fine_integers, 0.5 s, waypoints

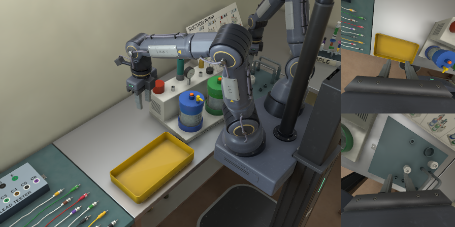R 357 -329 149, 0 1 -100, 55 -83 -1, 31. L 350 377 324, -1 0 -100, 17 -99 0, 39. Base. Camera -383 999 1121, 52 -54 -66, -72 -70 0
35693,-32946,14851,-30020,-9029,-23,3077,35019,37670,32381,31276,2696,-97,3856,0,0,0

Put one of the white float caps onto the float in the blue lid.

35794,-37862,9059,-28988,-12046,-60,3077,34998,37629,32398,31287,2698,-103,3856,-5,1,2
